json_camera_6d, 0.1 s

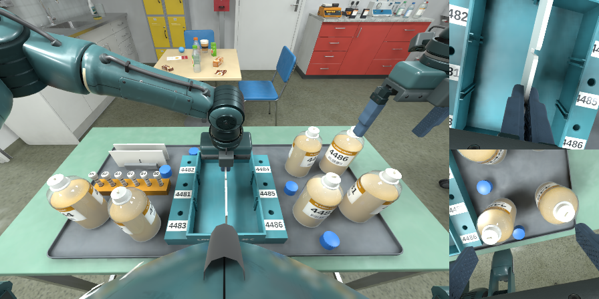R 328 -39 345, 0 71 71, 100 0 0, 110. L 3 46 476, 0 56 83, 100 0 1, 3. Base. Head 0 45. Camera 531, 0 -71 -71
{"right": {"position": [0.328, -0.039, 0.345], "rotation": [0.004, -0.706, 0.708, 1.000, 0.002, -0.005], "gripper": 0.110}, "left": {"position": [0.003, 0.046, 0.476], "rotation": [-0.008, -0.826, 0.563, 1.000, -0.005, 0.007], "gripper": 0.003}, "base": [0.000, 0.000, 0.000], "head": [-0.001, 0.785]}

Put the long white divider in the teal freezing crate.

{"right": {"position": [0.328, -0.039, 0.345], "rotation": [0.005, -0.706, 0.708, 1.000, 0.002, -0.005], "gripper": 0.110}, "left": {"position": [0.002, 0.046, 0.475], "rotation": [-0.008, -0.826, 0.564, 1.000, -0.008, 0.002], "gripper": 0.000}, "base": [0.000, 0.000, 0.000], "head": [-0.001, 0.785]}
